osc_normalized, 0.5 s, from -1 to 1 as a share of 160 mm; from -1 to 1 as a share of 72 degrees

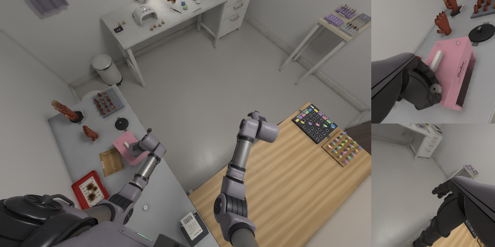R 597 -185 315, 0 0 -100, 100 0 0, 96, tips 15 -12 123, 26 105 124, 5 106 125, -16 106 122, -40 102 103. L 269 357 133, -4 -1 -100, 46 -89 -1, 15, tips 14 -29 124, 22 -60 125, 5 -59 125, -12 -43 56, -28 -40 51. Base. Camera 212 21 1052, 34 14 -93, 38 -93 0

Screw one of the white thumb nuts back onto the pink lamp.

[0.000, 0.000, 0.000, 0.000, 0.000, 0.000, -1.00, 0.000, 0.000, 0.000, 0.000, 0.000, 0.000, 0.000, 0.000, 0.000, 0.000, 0.000, 0.000, 0.000, 0.000, 0.000, 0.003, -0.003, -0.001, 0.004, -0.001, -0.810, 0.99, 0.000, 0.000, 0.000, 0.000, 0.000, 0.000, 0.000, 0.000, 0.000, 0.000, 0.000, 0.000, 0.000, 0.000, 0.000, 0.000, 0.000, 0.000]
